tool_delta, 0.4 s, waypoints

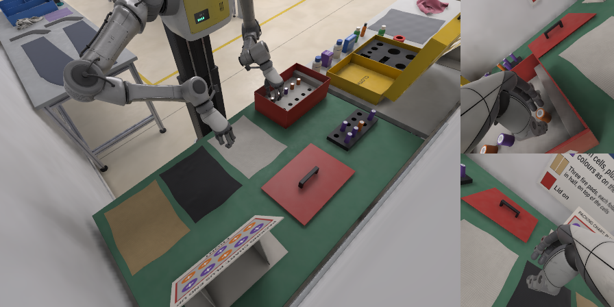R -103 724 624, 0 100 0, 66 0 -76, 30, tips 15 27 134, 26 73 135, 6 74 135, -11 43 71. L 126 824 978, -2 100 0, -65 -1 76, 28, tips 15 -29 134, 26 -72 135, 7 -73 135, -11 -43 71. Base. Camera 1727, -9 79 61, 99 11 0

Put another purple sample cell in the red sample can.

R500500500500500500501t499500500m500500500r500500500 L489481435500500500500t500500500i500500500m500499500r500500500 B500500500
